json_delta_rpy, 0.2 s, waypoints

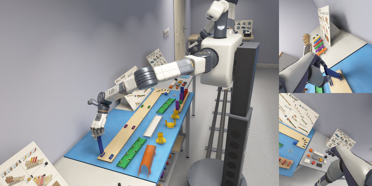R 409 -472 334, 0 0 -100, 100 0 0, 96, tips 15 -12 123, 21 106 124, 4 106 125, -13 107 122, -28 104 102. L 508 659 151, -1 1 -100, 22 -97 -1, 12, tips 16 -29 124, 16 -67 125, 6 -45 63, -10 -43 56, -22 -42 51. Base. Camera -291 1254 842, 56 -71 -42, -81 -58 -9

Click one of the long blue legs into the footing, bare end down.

{"right": {"position": {"x": -0.4, "y": -0.6, "z": -0.2}}, "left": {"position": {"x": 0.2, "y": 0.3, "z": 0.0}, "rotation": {"roll": 0.0, "pitch": -0.1, "yaw": 0.0}, "grip": 0.00, "thumb": {"thumb_x": 0.0, "thumb_y": -0.9, "thumb_z": 0.0}, "index": {"index_x": 0.0, "index_y": 0.0, "index_z": 1.0}, "middle": {"middle_x": 0.0, "middle_y": 0.0, "middle_z": -0.1}, "ring": {"ring_x": -0.2, "ring_y": 0.2, "ring_z": -0.1}, "little": {"little_x": 0.4, "little_y": 0.0, "little_z": -0.1}}, "base": {"forward": 0.0, "left": -0.1, "turn_left": 0.0}}
